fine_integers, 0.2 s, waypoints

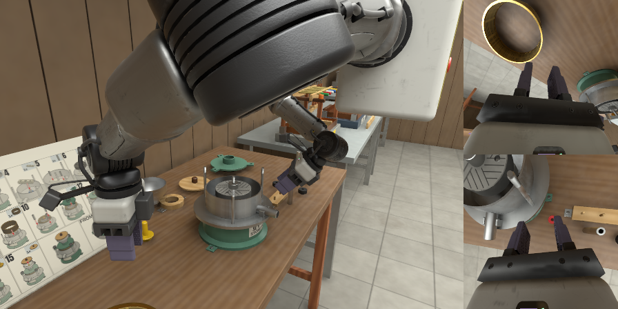R 237 24 125, 66 20 -73, 29 -96 0, 45. L 306 521 190, 0 0 -100, 53 -85 0, 30. Base. Camera -71 789 505, 50 -79 -34, -84 -54 1
23689,2381,12494,-27946,-4193,-11101,4468,30556,52093,18979,30204,8632,-81,2981,0,0,0

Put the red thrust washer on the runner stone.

24856,303,8424,-26816,-5614,-11681,4468,30535,52146,18958,30197,8664,-100,2981,-6,3,0
